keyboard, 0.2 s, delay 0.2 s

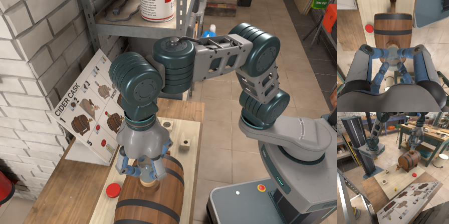R -58 501 315, 0 100 0, 57 0 -82, 37, tips 0 -28 156, 28 0 157, 0 29 157, -28 0 157. Base. Camera 812, -1 71 70, 100 1 0

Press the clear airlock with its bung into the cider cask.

> a1 x15 thumb 0 2 -2 index 0 -1 1 ring 0 -1 1
